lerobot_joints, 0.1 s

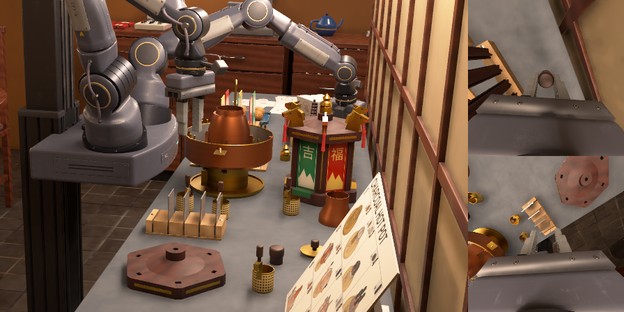R joints 11 -8 -6 124 -24 60 25, 285 -337 260, 1 -1 -100, -51 -86 0, 36. L joints 9 62 -6 54 -28 55 62, 654 352 84, 11 17 -98, 86 -51 0, 30. Torso joints 530. Base. Camera 560 -1842 651, -11 95 -28, 99 13 4
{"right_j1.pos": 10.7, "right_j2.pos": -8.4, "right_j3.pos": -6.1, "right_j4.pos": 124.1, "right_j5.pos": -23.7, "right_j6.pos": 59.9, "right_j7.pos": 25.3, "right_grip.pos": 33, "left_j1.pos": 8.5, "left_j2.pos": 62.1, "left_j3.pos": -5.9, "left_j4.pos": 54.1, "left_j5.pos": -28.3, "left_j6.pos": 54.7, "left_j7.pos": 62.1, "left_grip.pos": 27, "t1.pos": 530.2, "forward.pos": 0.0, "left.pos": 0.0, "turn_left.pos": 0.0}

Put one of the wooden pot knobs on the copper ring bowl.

{"right_j1.pos": 10.6, "right_j2.pos": -8.5, "right_j3.pos": -6.1, "right_j4.pos": 124.0, "right_j5.pos": -23.7, "right_j6.pos": 60.0, "right_j7.pos": 25.3, "right_grip.pos": 33, "left_j1.pos": 5.8, "left_j2.pos": 52.7, "left_j3.pos": -5.1, "left_j4.pos": 62.7, "left_j5.pos": -29.5, "left_j6.pos": 57.0, "left_j7.pos": 64.4, "left_grip.pos": 22, "t1.pos": 529.7, "forward.pos": 0.0, "left.pos": -0.1, "turn_left.pos": 0.0}
